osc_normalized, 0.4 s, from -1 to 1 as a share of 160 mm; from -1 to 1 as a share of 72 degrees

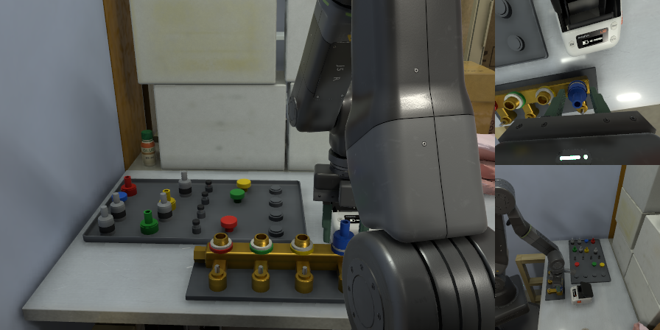R 369 -113 823, 0 0 -100, -46 -89 0, 47. Base. Camera -186 249 1228, 87 -30 -39, -33 -94 -1

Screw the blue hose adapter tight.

[0.002, 0.001, 0.002, 0.000, 0.001, -0.012, 0.53, 0.000, 0.000, 0.000]
